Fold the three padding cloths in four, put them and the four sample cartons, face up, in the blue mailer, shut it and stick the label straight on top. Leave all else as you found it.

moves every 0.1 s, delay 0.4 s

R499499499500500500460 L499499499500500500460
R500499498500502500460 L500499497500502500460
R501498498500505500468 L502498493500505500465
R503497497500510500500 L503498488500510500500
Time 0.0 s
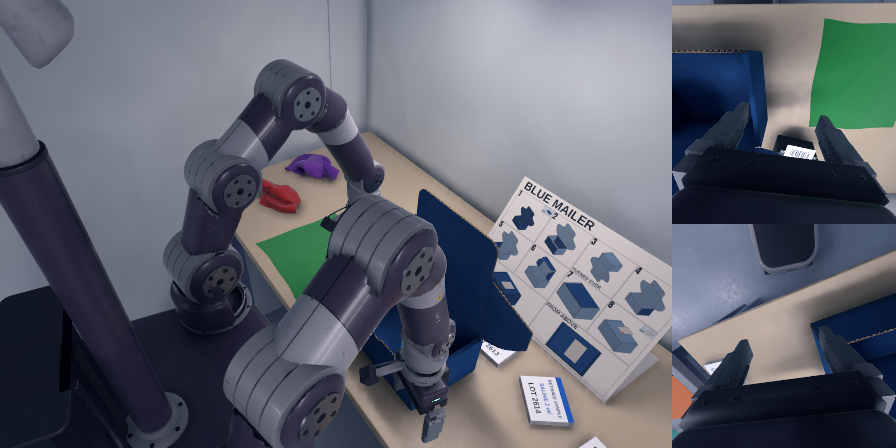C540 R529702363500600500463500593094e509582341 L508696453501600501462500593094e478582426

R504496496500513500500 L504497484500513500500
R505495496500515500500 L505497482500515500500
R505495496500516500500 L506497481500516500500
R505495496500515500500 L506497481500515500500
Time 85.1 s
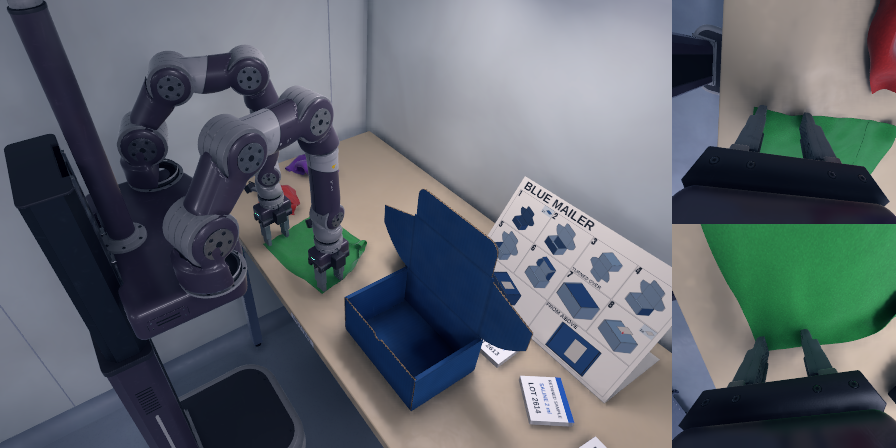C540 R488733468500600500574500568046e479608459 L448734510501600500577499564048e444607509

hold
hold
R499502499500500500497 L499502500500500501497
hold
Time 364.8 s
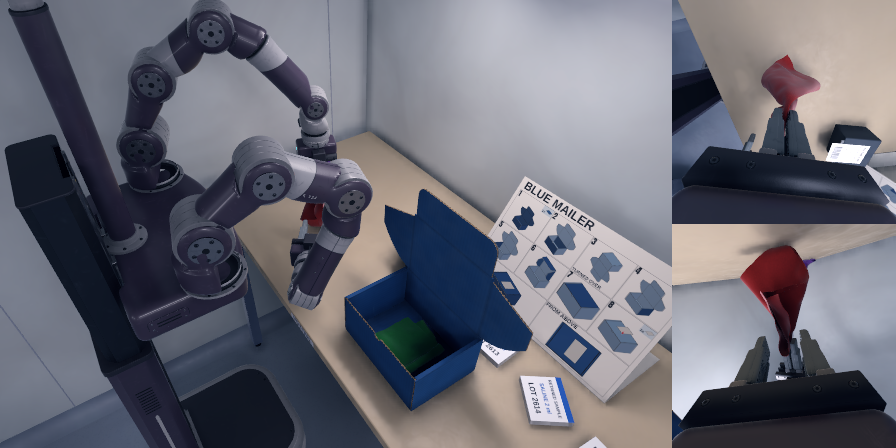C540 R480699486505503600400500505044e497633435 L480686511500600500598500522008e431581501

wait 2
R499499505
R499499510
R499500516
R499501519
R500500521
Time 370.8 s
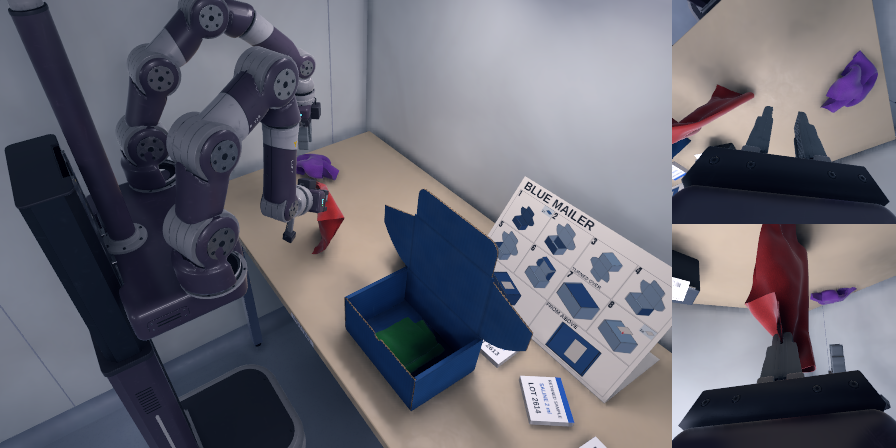C540 R484683496535552578407508537002e464584450 L470679549500600499510501600032e424580519

R506487490492507506500e485483478 L499504512500481500500
R506488489492507506500 L499504511500481500500
R506487489493507506500 L500504510501482500500
R507487488493507506500 L500504510501482500500
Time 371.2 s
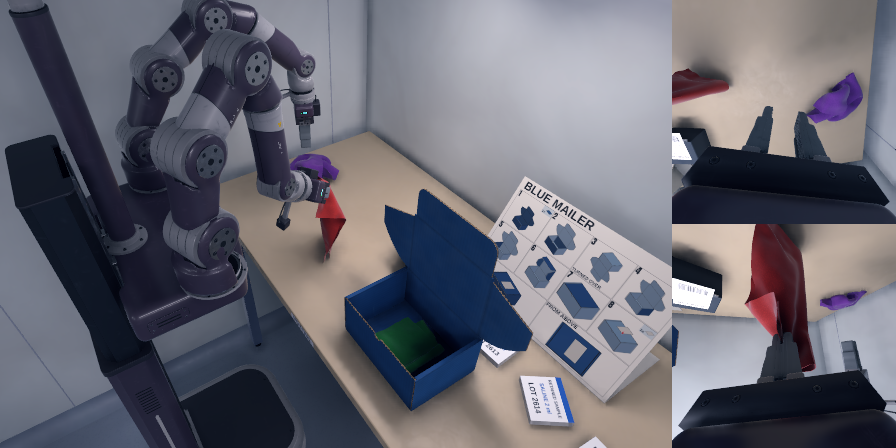C540 R486678492538564567411505545002e455574441 L469681555500600499481501598032e424582522

R507487487492507506500 L500504510501482500500
R507488487492507506500 L500504509500482500500
R507488487493507506500 L500504508500482500500
R508487487493507505500 L500505508501482500500
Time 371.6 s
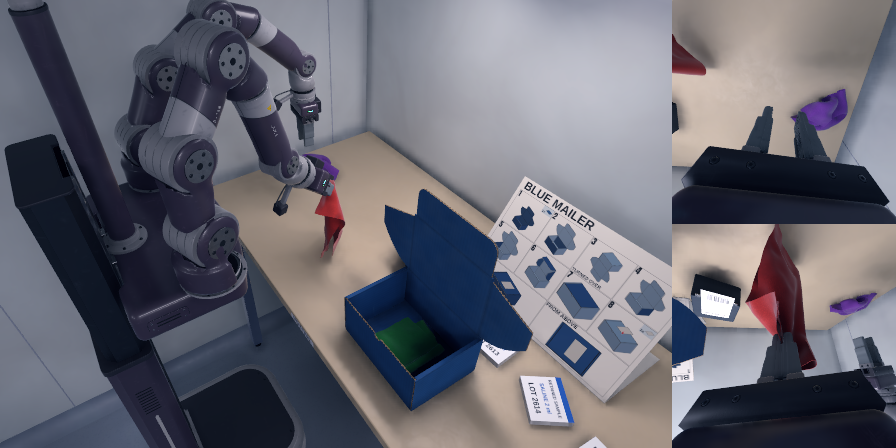C540 R488672487537574556416502554002e448567431 L469683560500600499454501589032e426585526

R508486487494506505500 L500504508501482500500
R509486486495506505500 L500504507500482500500
R510486486496506505500 L501504507500482500500
R510485485496506504500 L501504506501482500500
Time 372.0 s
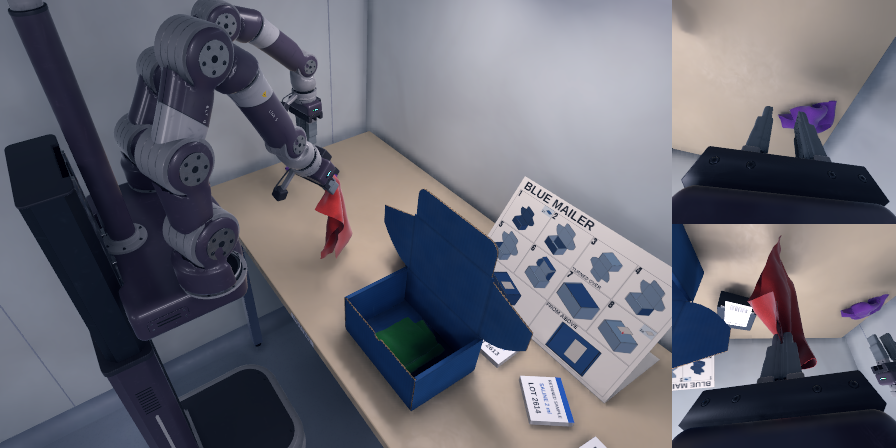C540 R491667482535583543422500563002e444564425 L470685565500600499431500572032e427587529

R510485485495505504500 L501504506501481500500
R510485485495505504500 L501504506500481500500
R511485484495506504500 L501504506500482500500
R511486484495506504500 L501504506501482500500
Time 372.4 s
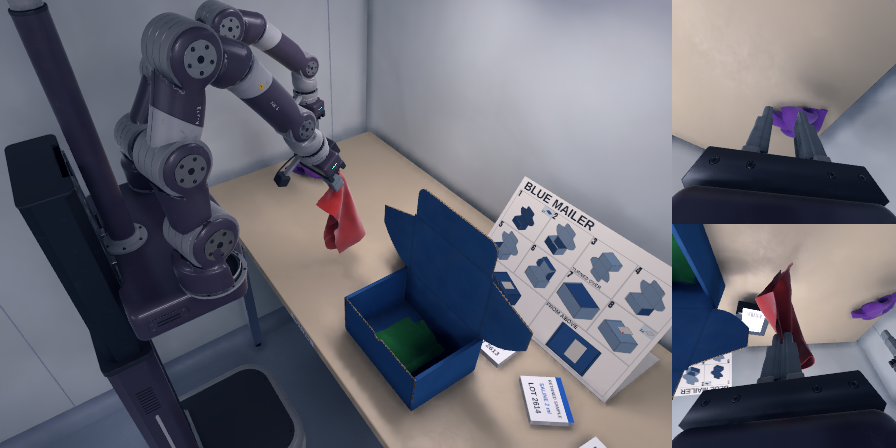C540 R494661476531589534428498570002e442562421 L470688568500600499413500550032e428590532

R511488484495506504500 L501504506501482500500
R511489484495506504500 L501504505500482500500
R511490484495505504500 L501504505500482500500
R510492483495505503500 L501505505501482500500
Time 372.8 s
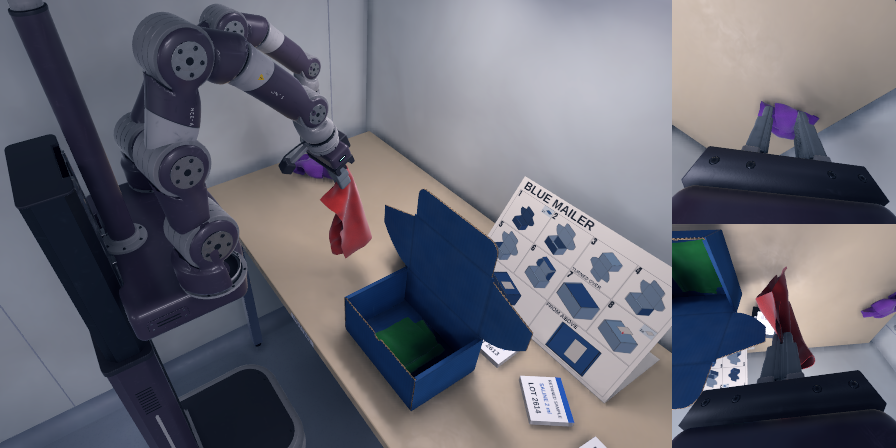C540 R497656470528592527433498575002e440561418 L471690571499600499404500526032e429593534

R510493483496505503500 L501505504501482500500
R510494483497503502500 L501505504500482500500
R511496483497501501500 L501504505500482499500
R511496484 L501505505501482499500
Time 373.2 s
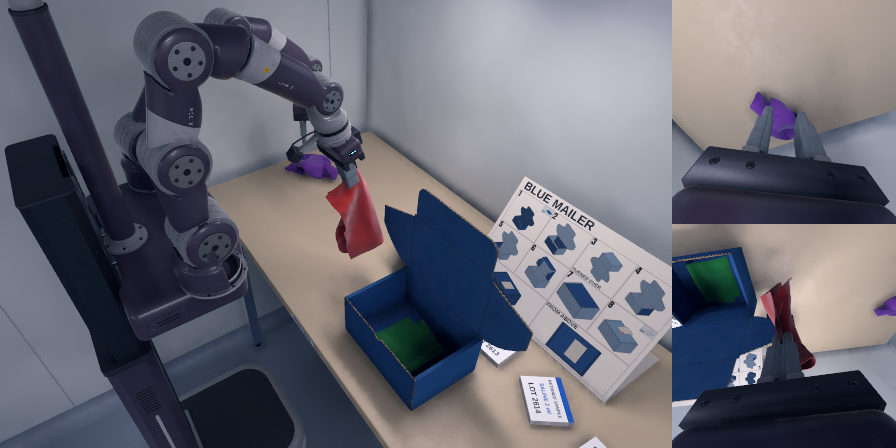C540 R502650463522596517441499581002e441561417 L472692574499600499400499495032e430596536

R510495484498501500500 L501506504501482500500
R509496483497501501500 L501505504500482500500
R510496483 L501505504500482500500
R510496483498501501500 L501506504501481500500
